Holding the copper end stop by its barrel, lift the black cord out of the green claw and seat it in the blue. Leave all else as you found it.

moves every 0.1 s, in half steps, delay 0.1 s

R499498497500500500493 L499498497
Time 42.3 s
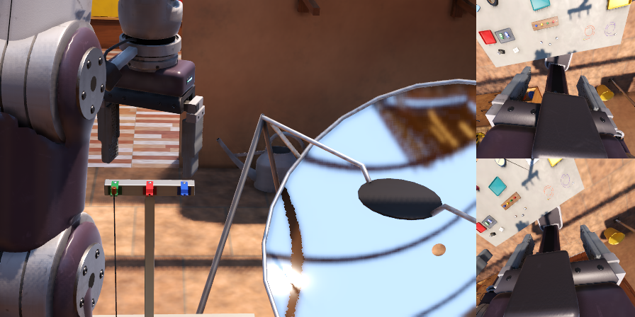C526 R476600453500600499596500473094e464508394 L411608461500600501596500472094e380508416

R493504508503498499500
R486514524507494500487
R474526545513490498500
R466536563519486499487
R461542577522482499500
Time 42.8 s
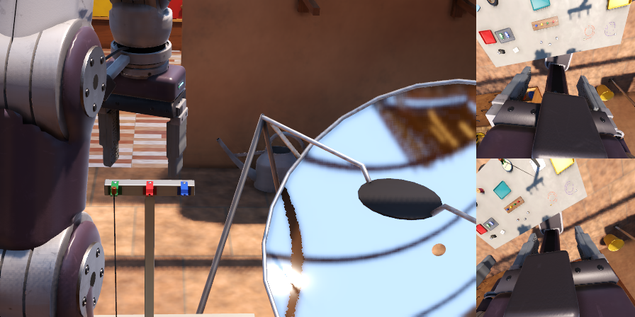C526 R473605460501600506598500478062e464509398 L411608461500600501596500472094e380508416

R462542579523482500486
R462544579523482500500
R463544580524482498487
R466542580524480498500
R468542581524480498496
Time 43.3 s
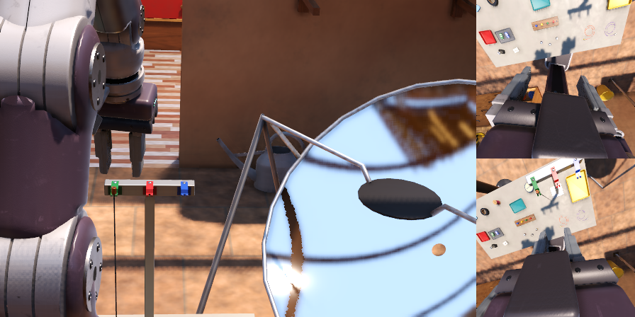C526 R463617482500597525600501495034e462515412 L411608461500600501596500472094e380508416

R473540575523484500500
R479534564521486500500
R486526549516488500500
R493516533513492498500
R496508519
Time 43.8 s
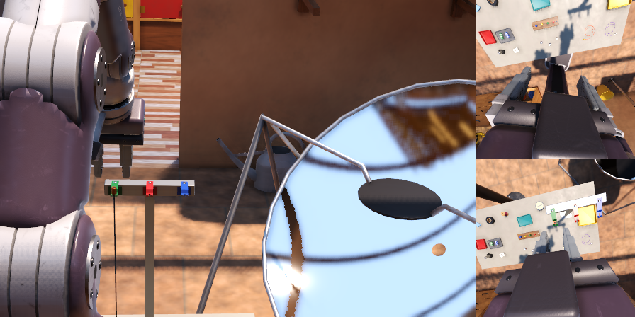C526 R457626499496592540600500508030e460524425 L411608461500600500596500472094e380508415

R498502508504498500500
R499500502
hold
hold
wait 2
R498498496
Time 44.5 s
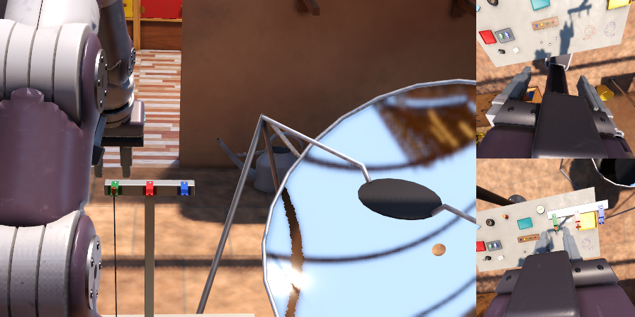C526 R457627501496591542600500510030e460526427 L411608461500600500596500472094e380508415

R499496495
hold
hold
hold
R499512509502498501496
R499524518502498501492
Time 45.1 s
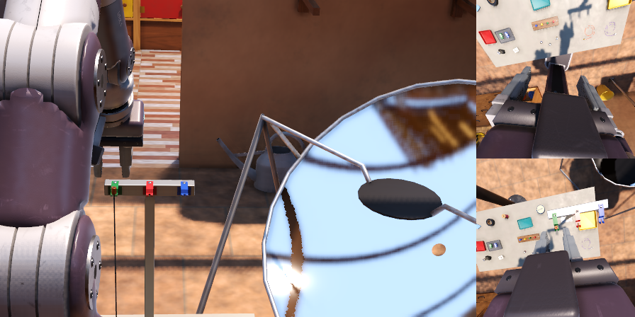C526 R457627501496591542600500510030e460526427 L411608461500600500596500472094e380508415

R498530520
R497528517
R498524512
R498518508
R499512502
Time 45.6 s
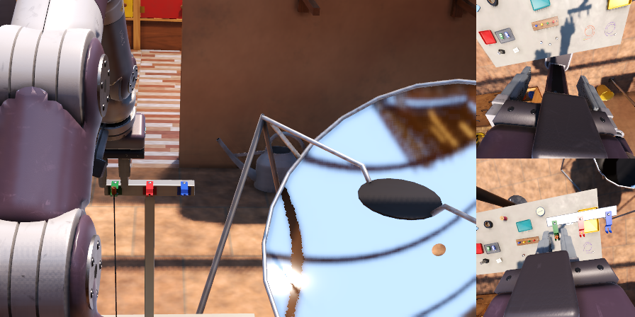C526 R457635506495591542599500510022e460532433 L411608461500600500596500472094e380508415

R500506500
hold
hold
R501498498500500500478
hold
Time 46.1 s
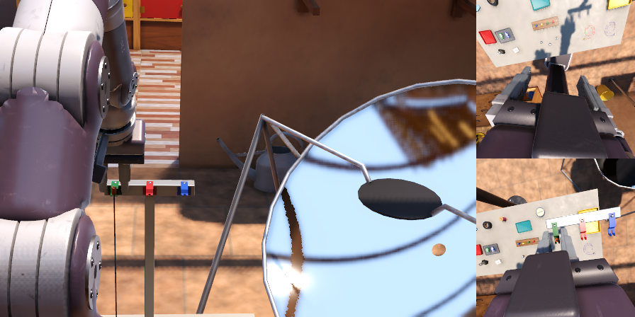C526 R456637507495590543599500510022e460534434 L411608461500600500596500472094e380508415

R499498497
hold
hold
hold
hold
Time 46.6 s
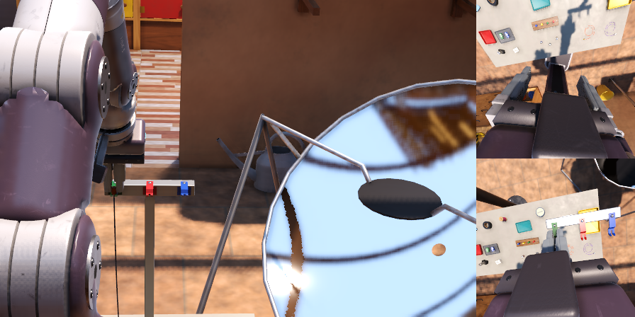C526 R456637507495590542599500510007e460534434 L411608461500600500596500472094e380508415

hold
hold
hold
hold
hold
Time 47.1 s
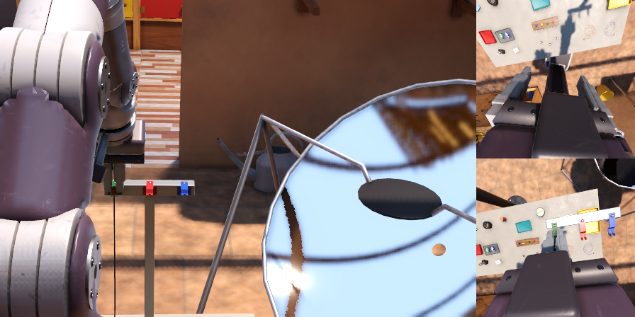C526 R456637507495590542599500510007e460534434 L411608461500600500596500472094e380508415

hold
R499494497
R499488497
R501484494
R501482489
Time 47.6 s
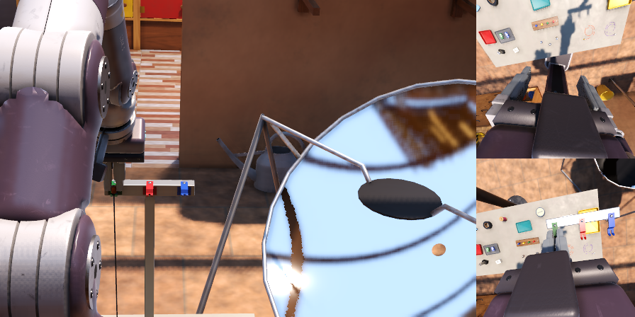C526 R456636507495590542599500510007e459533434 L411608461500600500596500472094e380508415

R501484482
R505486475
R518488476
R534492480
R550494489
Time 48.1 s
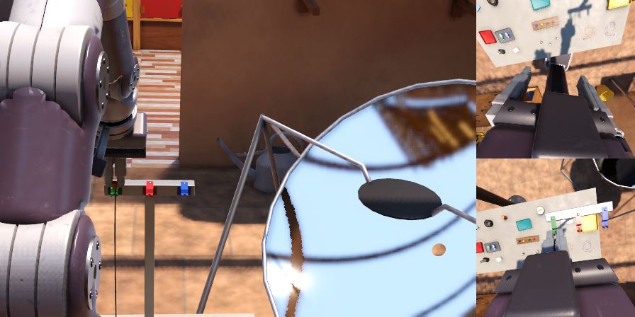C526 R458632502495590543599500510007e461529430 L411608461500600500596500472094e380508415

R563496499
R566498505
R565498507
R561498507
R556496507
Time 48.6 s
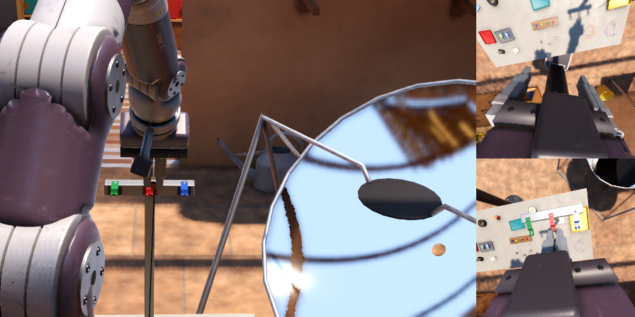C526 R474631503495591542599501511007e469530429 L411608461500600500596500472094e380508415

R544498504
R529498502
R513498501
R505498499
hold
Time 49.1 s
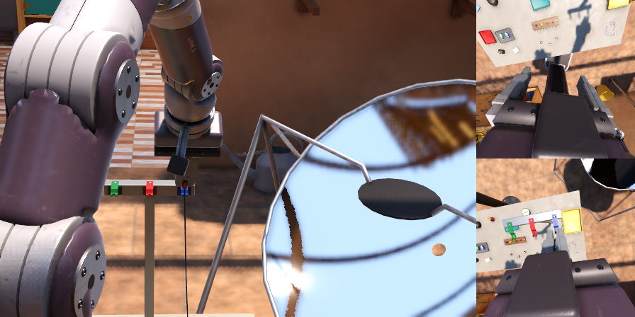C526 R484631504495590542599501510007e474532430 L411608461500600500596500472094e380508415

R498498499
hold
hold
hold
hold
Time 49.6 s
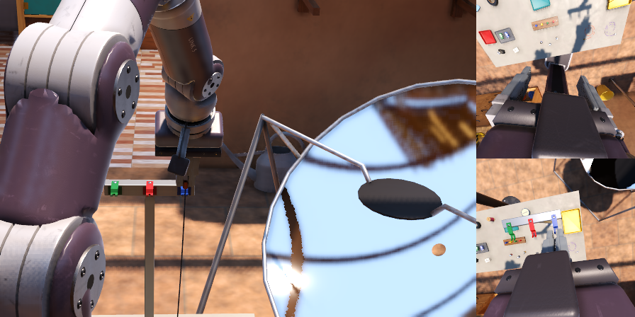C526 R484631505495590542599501510007e474532430 L411608461500600500596500472094e380508415

hold
hold
hold
hold
hold
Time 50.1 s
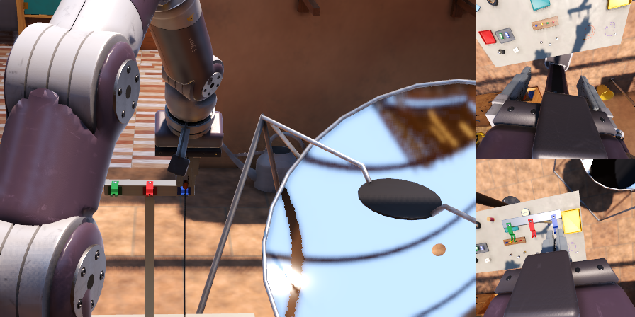C526 R484631505495590542599501510007e474532430 L411608461500600500596500472094e380508415

hold
hold
R499504502
R497508505
R496510511
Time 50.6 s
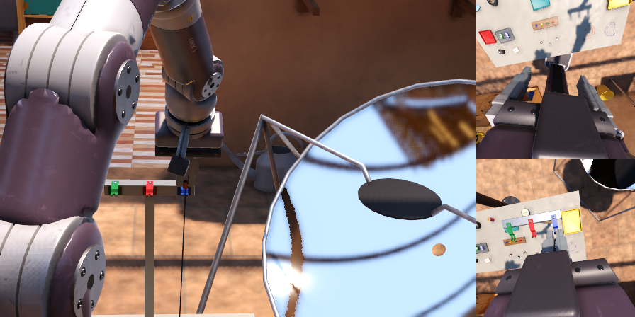C526 R484632505495590542599501510007e474532431 L411608461500600500596500472094e380508415

R497510514501500498500
R499508513
R499508511
R498508508
R499508502
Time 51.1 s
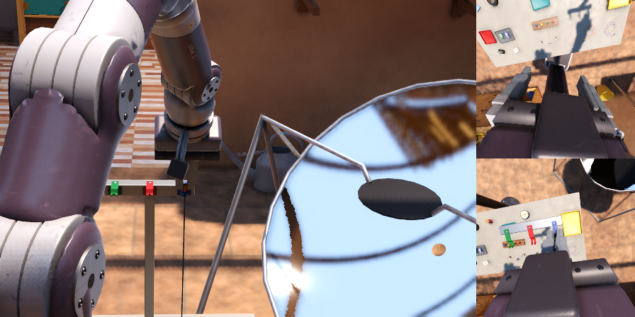C526 R484635509496590542599500510007e474536434 L411608461500600500596500472094e380508415

R498506499
R498504499
hold
hold
hold
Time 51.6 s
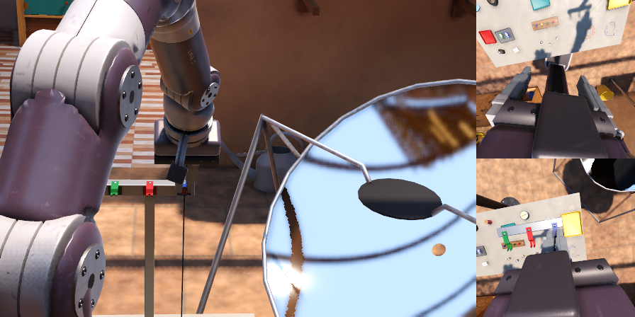C526 R484637509496590543599500510007e474537435 L411608461500600500596500472094e380508415

hold
hold
hold
hold
hold
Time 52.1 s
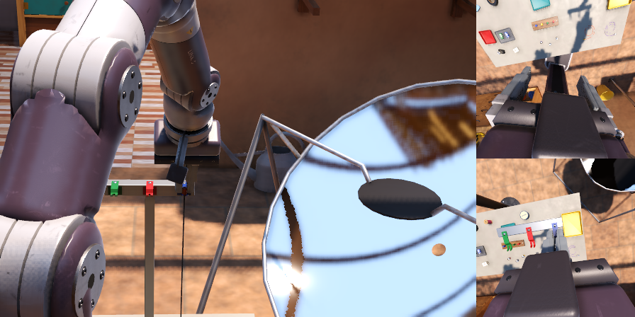C526 R484637509496590543599500510007e474537435 L411608461500600500596500472094e380508415

hold
R499500497500500500517
hold
hold
hold
R499494497500500500506
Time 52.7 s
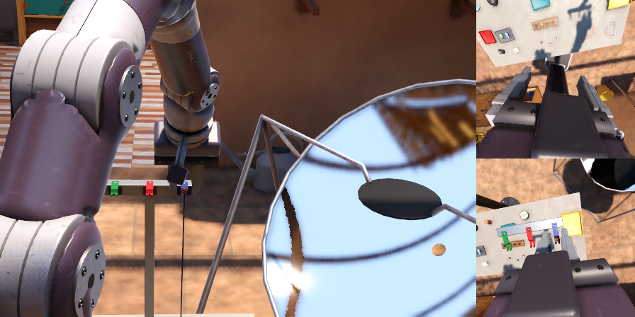C526 R484637509496590542599500510024e474537435 L411608461500600500596500472094e380508415

R500482493
R500466484500500500512
R502446471
R504434456500500500508
R504436440
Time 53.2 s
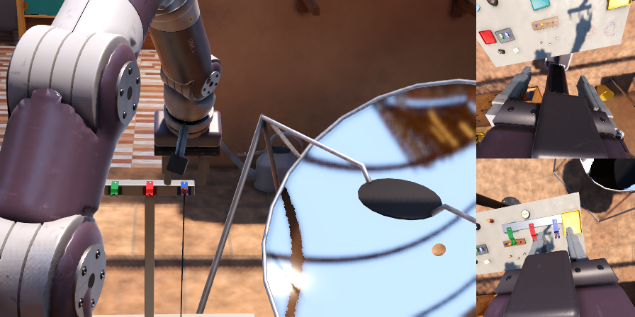C526 R484630506496590543599500510042e474532431 L411608461500600500596500472094e380508415

R504446433
R505464443
R503482463
R502492480
R501496491
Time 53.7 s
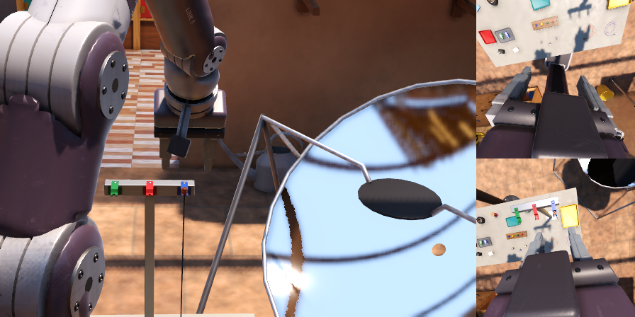C526 R485618493496590543599500510050e473521418 L411608461500600500596500472094e380508415

hold
hold
hold
hold
hold
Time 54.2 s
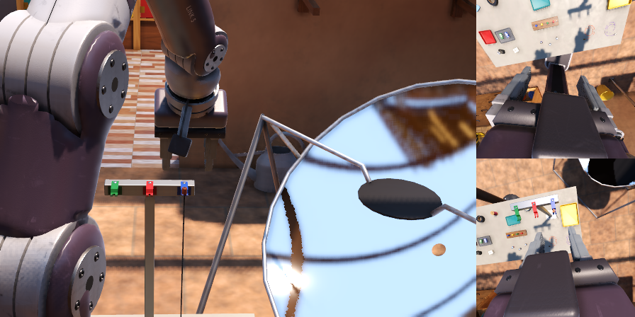C526 R485618492496590542599500510050e473520417 L411608461500600500596500472094e380508415

hold
hold
hold
hold
hold
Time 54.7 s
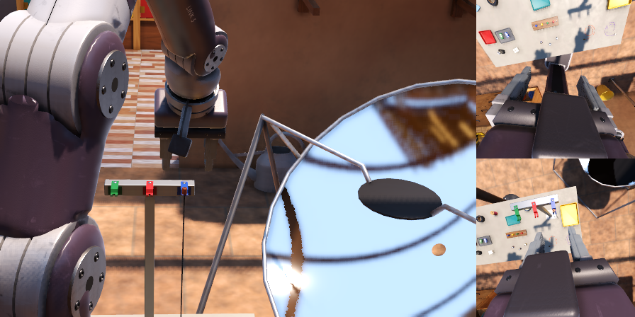C526 R485618492496590542599500510050e473520417 L411608461500600500596500472094e380508415

hold
hold
hold
hold
hold
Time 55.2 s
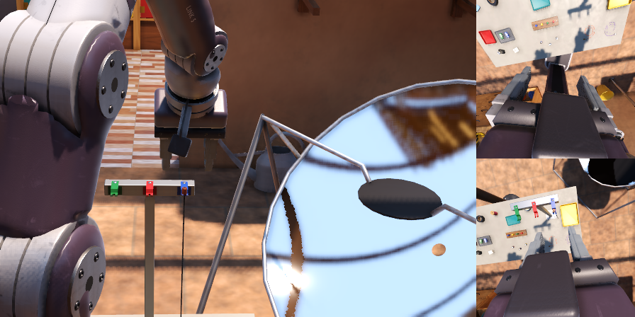C526 R485618492496590542599500510050e473520417 L411608461500600500596500472094e380508415

done
